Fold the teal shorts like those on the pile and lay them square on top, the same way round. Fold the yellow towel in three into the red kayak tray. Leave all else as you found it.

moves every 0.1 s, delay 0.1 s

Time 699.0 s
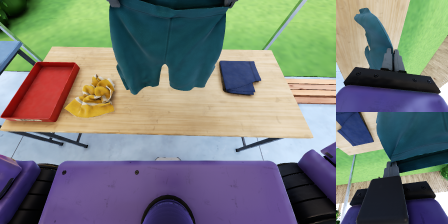C564 R551552368501586550400499503002e598517272 L462552372502586551504449586007e433502265 E500564

hold
hold
hold
hold
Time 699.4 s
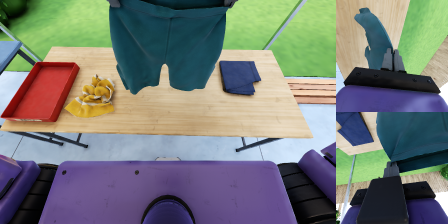C564 R551552368501586550400499503002e598517272 L462552372502586551504449586007e433502265 E500564

hold
hold
hold
hold
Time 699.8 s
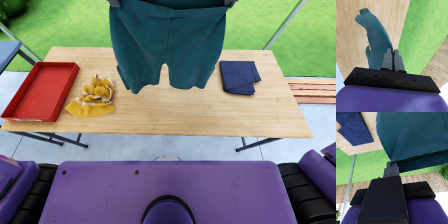C564 R551552368501586550400499503002e598517272 L462552372502586551504449586007e433502265 E500564

hold
hold
hold
hold
